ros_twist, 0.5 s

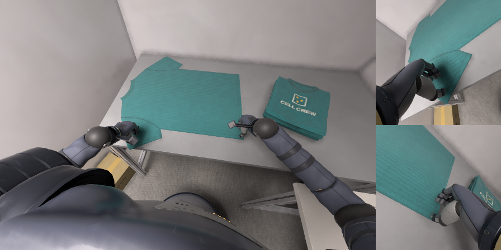R 521 -122 28, 0 0 -100, 99 15 0, 34, tips 15 22 124, 21 71 126, 4 71 125, -12 72 122, -27 74 109. L 339 353 26, 0 0 -100, -99 -15 0, 34, tips 15 -22 125, 21 -71 125, 4 -72 125, -12 -72 122, -28 -74 109. Base. Head 17 57. Camera 117 21 621, 52 16 -84, 29 -96 0

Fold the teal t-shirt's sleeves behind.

right_twist: {linear: {x: 0.001, y: 0.000, z: -0.017}, angular: {x: 0.00, y: 0.00, z: 0.00}}
right_gripper: {position: 0.034}
right_thumb: {thumb_x: 0.000, thumb_y: 0.000, thumb_z: 0.000}
right_index: {index_x: 0.000, index_y: 0.000, index_z: 0.000}
right_middle: {middle_x: 0.000, middle_y: 0.000, middle_z: 0.000}
right_ring: {ring_x: 0.000, ring_y: 0.000, ring_z: 0.000}
right_little: {little_x: 0.000, little_y: 0.000, little_z: 0.000}
left_twist: {linear: {x: 0.000, y: 0.000, z: -0.024}, angular: {x: 0.00, y: 0.00, z: 0.00}}
left_gripper: {position: 0.034}
left_thumb: {thumb_x: 0.000, thumb_y: 0.000, thumb_z: 0.000}
left_index: {index_x: 0.000, index_y: 0.000, index_z: 0.000}
left_middle: {middle_x: 0.000, middle_y: 0.000, middle_z: 0.000}
left_ring: {ring_x: 0.000, ring_y: 0.000, ring_z: 0.000}
left_little: {little_x: 0.000, little_y: 0.000, little_z: 0.000}
cmd_vel: {linear: {x: 0.000, y: 0.000}, angular: {z: 0.000}}
head: {pan: 0.00, tilt: 0.00}
